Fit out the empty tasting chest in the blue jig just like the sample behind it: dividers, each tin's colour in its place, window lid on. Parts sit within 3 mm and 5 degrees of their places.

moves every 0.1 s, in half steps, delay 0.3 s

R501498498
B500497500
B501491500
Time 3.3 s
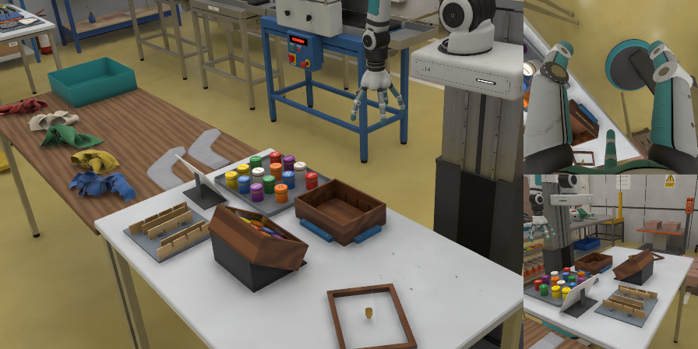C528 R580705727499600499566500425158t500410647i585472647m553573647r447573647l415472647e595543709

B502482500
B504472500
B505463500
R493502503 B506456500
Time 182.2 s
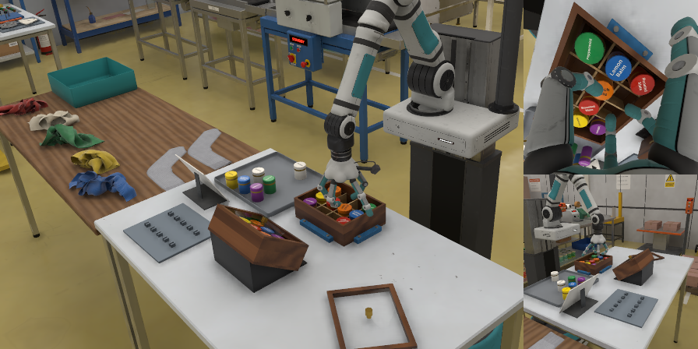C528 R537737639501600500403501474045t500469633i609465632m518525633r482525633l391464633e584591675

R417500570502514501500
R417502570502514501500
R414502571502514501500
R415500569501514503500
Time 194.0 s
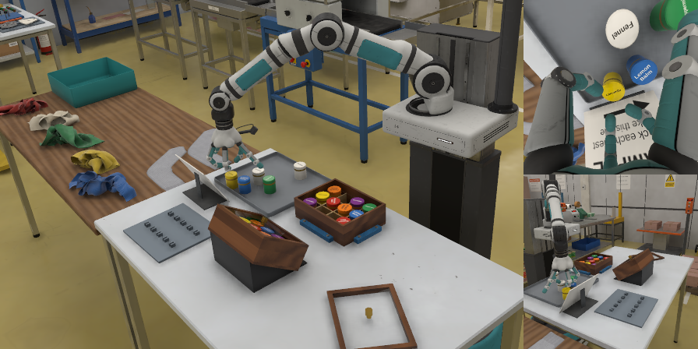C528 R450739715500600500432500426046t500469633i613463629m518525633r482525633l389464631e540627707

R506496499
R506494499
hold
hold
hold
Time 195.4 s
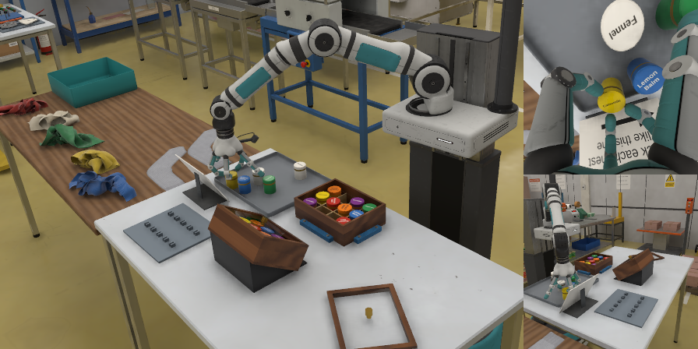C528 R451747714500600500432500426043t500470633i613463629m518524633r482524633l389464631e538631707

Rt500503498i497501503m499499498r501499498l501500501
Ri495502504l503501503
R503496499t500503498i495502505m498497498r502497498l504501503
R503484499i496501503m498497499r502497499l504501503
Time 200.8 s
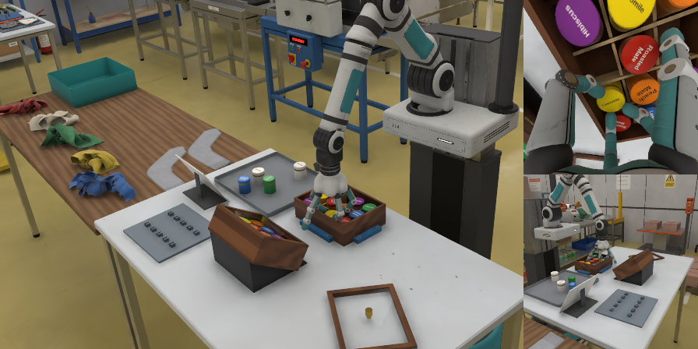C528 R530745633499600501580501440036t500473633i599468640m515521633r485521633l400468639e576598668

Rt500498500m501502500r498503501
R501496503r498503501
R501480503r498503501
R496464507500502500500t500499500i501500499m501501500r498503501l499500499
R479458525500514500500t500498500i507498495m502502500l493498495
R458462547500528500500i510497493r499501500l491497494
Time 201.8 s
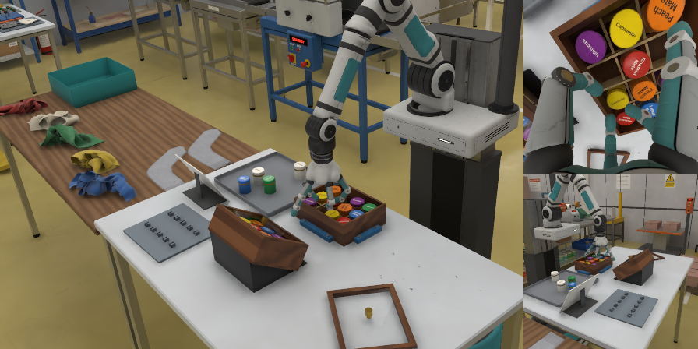C528 R524737640499600501571501430046t500469633i607465634m518525633r482525633l393466634e578595673

R440500568499556502500l497499497
R442500565501556503500l497499497
R444500562502556501500i504499496l496499496
R445500560500558500500
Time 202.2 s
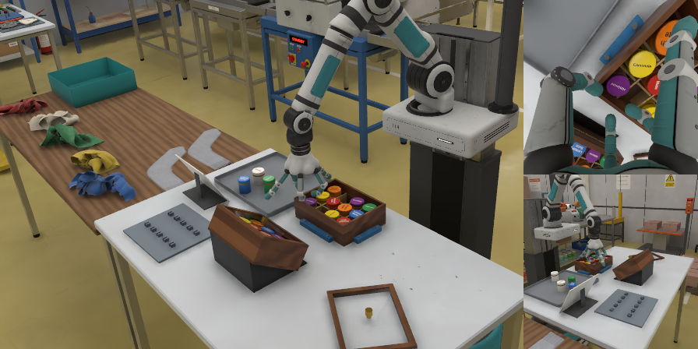C528 R509737655500600501537501407046t500469633i609465633m518525633r482525633l390465632e571597679

R445500560499558502500
R444500562501556503500i504498496l498499497
R444500562502556501500
R444500562500556500500
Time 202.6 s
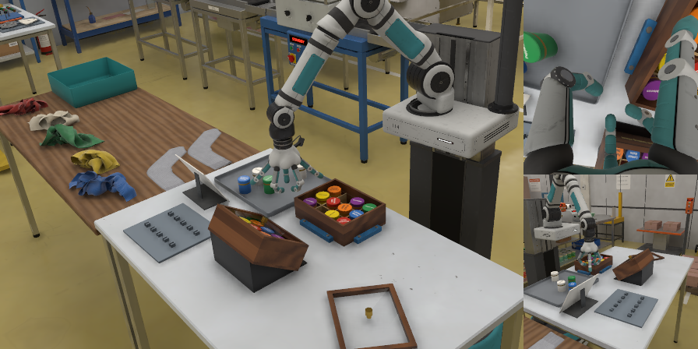C528 R497738668500600500495500400046t500469633i609465632m518525633r482525633l390465632e565600685

R443500563500556500500l498499498
R441500567499556502500l498499498
R439500570501556503500
R436500571502554501500l496499496
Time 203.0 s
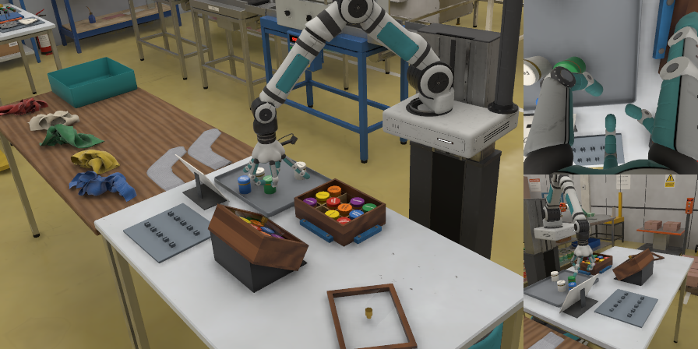C528 R484738681500600500455500411046t500469633i611464631m518525633r482525633l391465633e558604691

R439500565500548500500
R445500560500538500500l497499498
R461498546502526501500
R475498532502516501500l496499496
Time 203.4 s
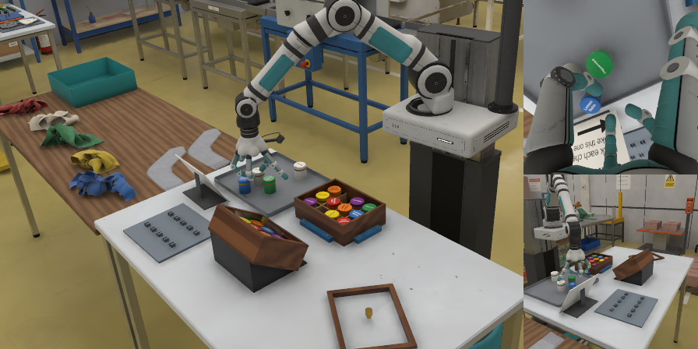C528 R470738695500600500423500436046t500469633i611464630m518525633r482525633l392465633e551611697

R489498514501508503500l497499497
R498498503
hold
R503496499500500500500
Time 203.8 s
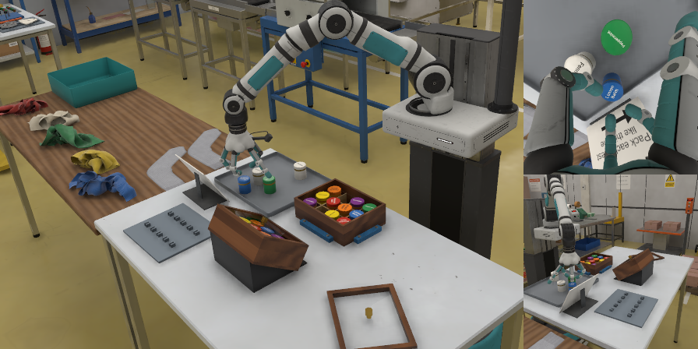C528 R462738704501600500413501451046t500469633i611464630m518525633r482525633l389464631e546617702

hold
R502498501
R502502501
R503518499
R502534497
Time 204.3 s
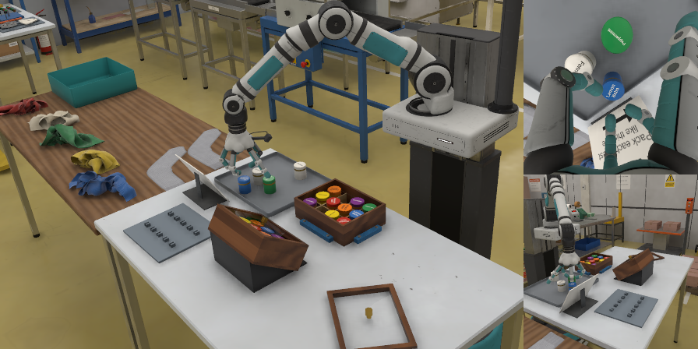C528 R462738704500600500412500452046t500469633i612464630m518525633r482525633l388463629e546617702

R502536497
R503530499
R504516500
hold
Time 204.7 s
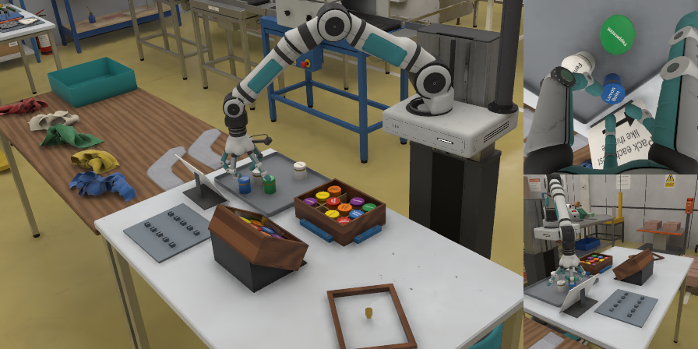C528 R462742704500600500412500452046t500469633i612464630m518525633r482525633l388463629e544620702

hold
Ri501500499m499498500r501498500
Rt500504500m497496500r503496500
Rm497496500
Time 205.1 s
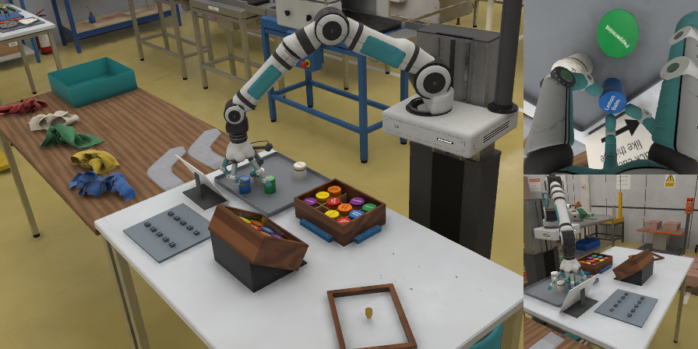C528 R462747704500600500412500452046t500469633i612464630m518525633r482525633l388463629e543622702

Rm497496500r503496500
Rt500503500
Rt500503499m499499499r501499499
R503496499t500504498i499500500m499499498r501499498l504501504
R503486499i498501502l506502505
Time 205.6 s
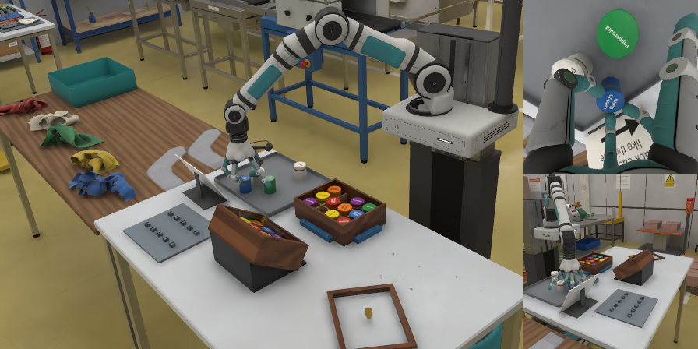C528 R462747704500600500412500452038t500472633i610464631m516521633r484521633l388463629e543622702

R502472501i497501502m499498499r502498499l506502505
R502448501500504500500i499500501l505502504
R506430499500508500500i499500501l506502504
R519422489500514500500i497501503l506502504
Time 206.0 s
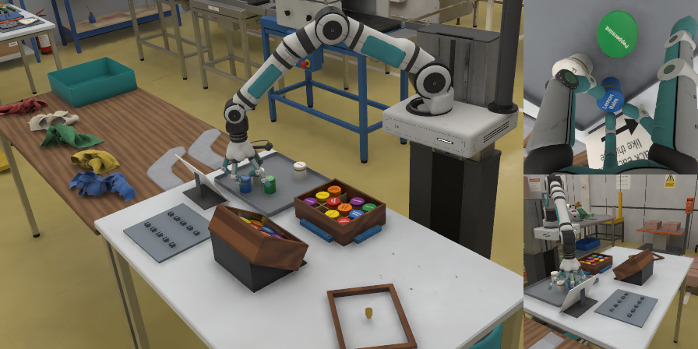C528 R462746704500600500412500452037t500474633i608465634m515521632r484521633l390464632e543621702

R539426480500520500500i498501501
R562450466500526500500
R581476455500528500500i499500500l502500501
R589494450500530500500i496501503
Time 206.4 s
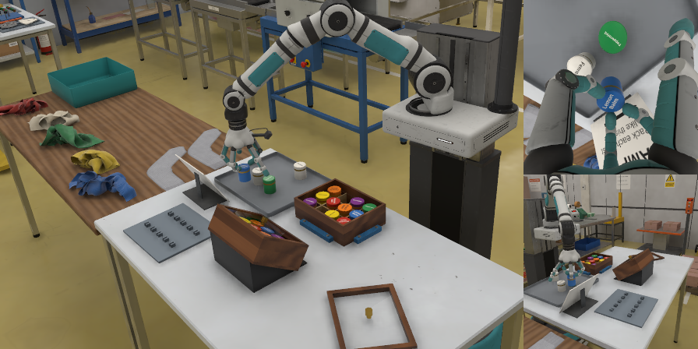C528 R463733703500600500410500457037t500474633i606465635m515521633r485521633l398467637e549614702

R591498451500532500500
R591500451498532499500
R591500451498532499500
R590500453500534500500
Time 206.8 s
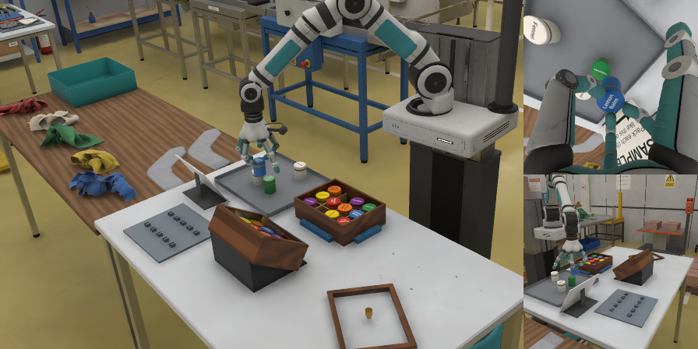C528 R479726695499600500403500477037t500474633i603466637m515521633r485521633l400467639e560602698

R590500453501534498500
R590500453499534497500
R590500453498534499500
R590500453500532500500
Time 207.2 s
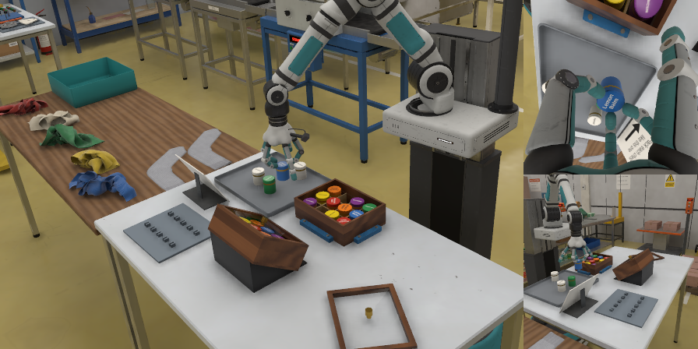C528 R498727684499600500400499501037t500474633i600467639m515521633r485521633l401467639e571594694

R590500453500530500500
R590502453498528499500
R587502453498528499500
R582500457498524499500
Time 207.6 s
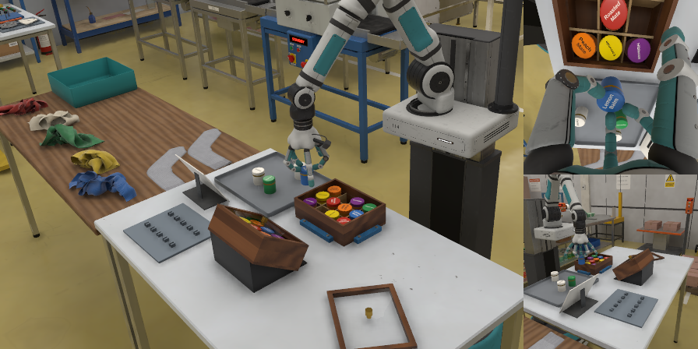C528 R517727674499600501403499526037t500474633i600467639m515521633r485521633l401467639e582588691

R571500463498518499500
R553500472498512499500
R535500482498508499500
R517500492
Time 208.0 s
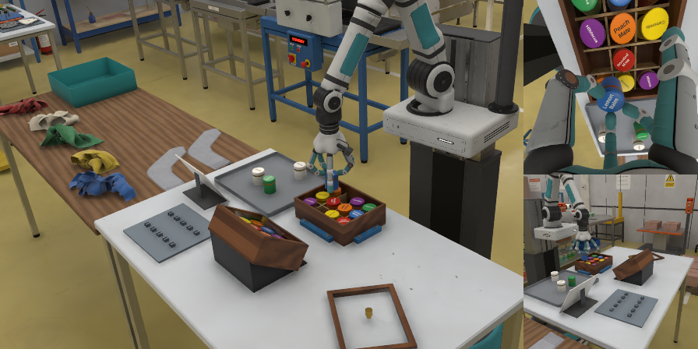C528 R536728664499600501411499545037t500474633i600467639m515521633r485521633l401467639e593585689

hold
R501498503
hold
R501500503
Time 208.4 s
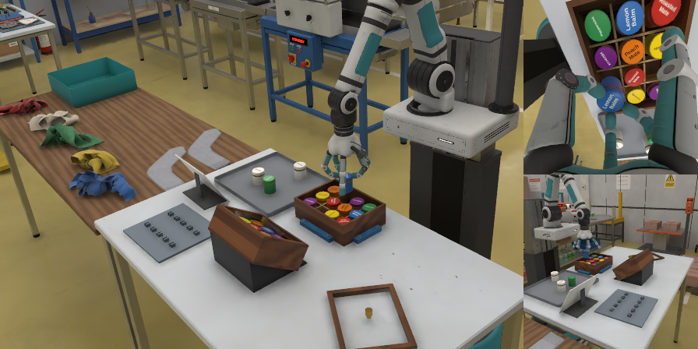C528 R544728659499600500414499551037t500474633i600467639m515521633r485521633l401467639e597583689

R498512503
R496524502501500498500
R496536502
R499544502
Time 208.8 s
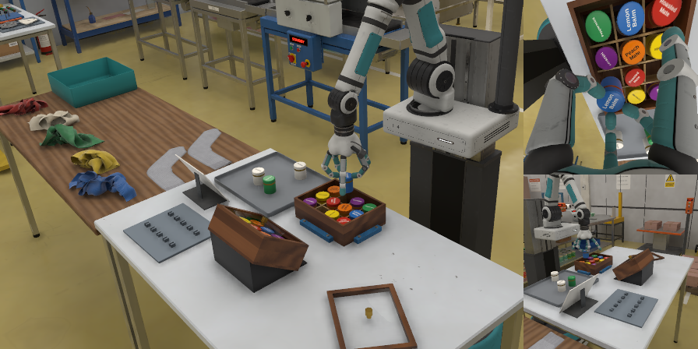C528 R544728659500600500414500551037t500474633i600467639m515521633r485521633l401467639e597583689

R501548503
R501544503
R501536503
R502526501
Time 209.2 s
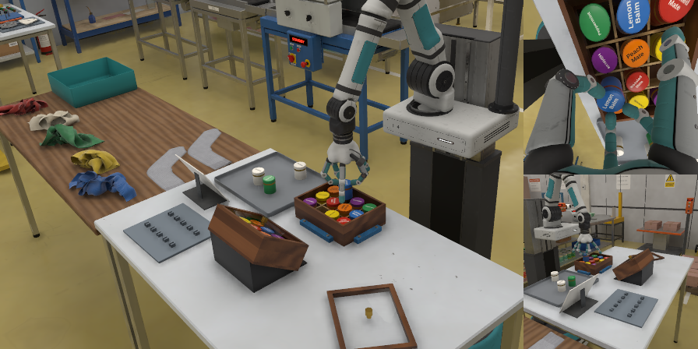C528 R544736659501600501414500551037t500474633i600467639m515521633r485521633l401467639e590586685

R502516501
R501508503t500502499r501498498
R501502503t500501500m500499500r500499500
R501500503t500499500m500501500r500501500
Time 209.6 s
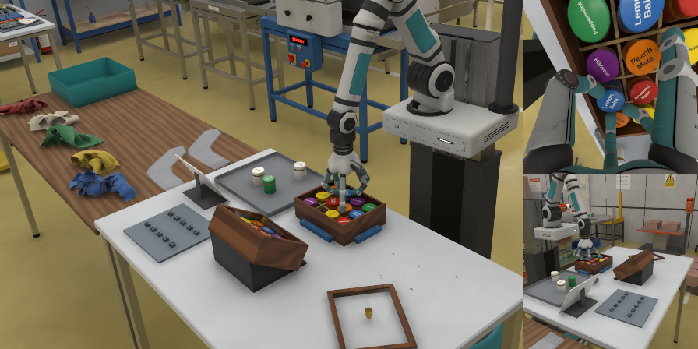C528 R544744659501600501414500551037t500474633i600467639m515521633r485521633l401467639e582590681

R502500501m501501500
Rt500498500r499501500
Rt500498500m501502500r499502500
Rt500497500r498502500
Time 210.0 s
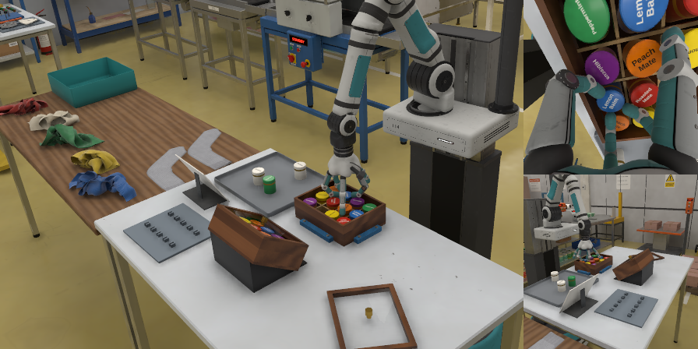C528 R544745659501600501414500551037t500474633i600467639m516521633r484521633l401467639e581591680

R501496503m501501500
R501482503r499502500
R498466506t500497500m501501500r499502500
R478458519501504503500i504499497m501502500r499502500l496499498
R454462535502508501500t500499500i508498494l492498495
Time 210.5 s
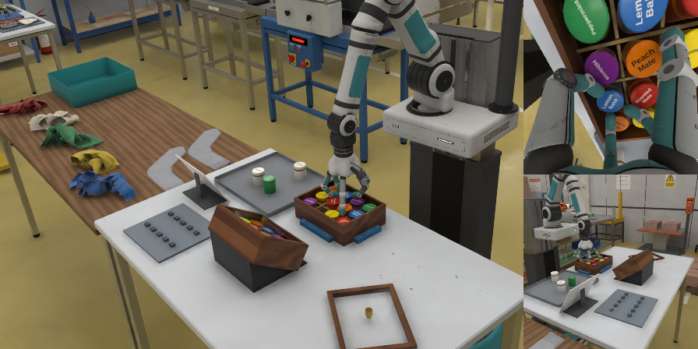C528 R544745659501600501414500551041t500471633i600467639m517523633r483523633l401467639e581591680

R433478545500512500500i510497492l491498494
R422492552500516500500i508497493l492498493
R418500557500518500500i505498495l494498495
R420502558500518500500i503499497
